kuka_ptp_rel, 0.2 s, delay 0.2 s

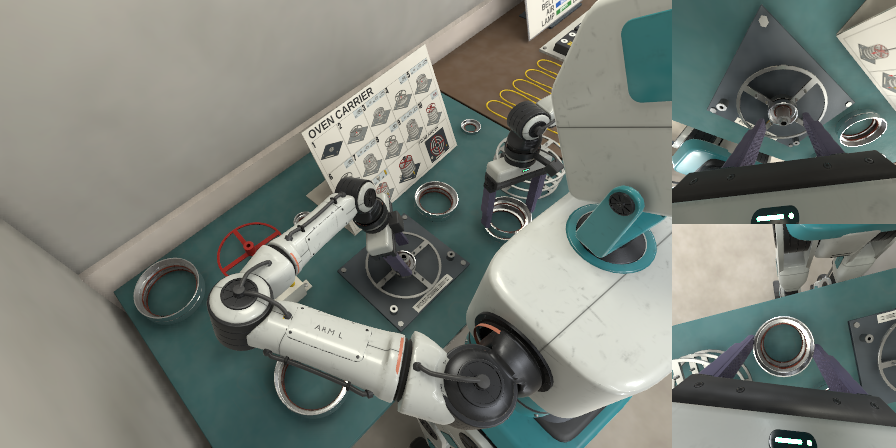R joints 99 59 -109 131 -83 79 -94, 287 -211 51, -19 6 -98, 28 96 0, 108. L joints 96 39 -107 112 110 -64 120, 351 67 62, -23 -31 -92, 81 -59 0, 69. Torso joints 384. Base. Camera 31 403 895, 49 -27 -83, -58 -81 -8

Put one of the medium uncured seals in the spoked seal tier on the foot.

R: PTP_REL {A1 1.57, A2 -7.66, A3 2.89, A4 -3.24, A5 4.44, A6 -0.44, A7 7.12}
R: GRIP(98.3)
L: PTP_REL {A1 2.44, A2 1.56, A3 0.57, A4 -4.15, A5 1.34, A6 -6.76, A7 -9.56}
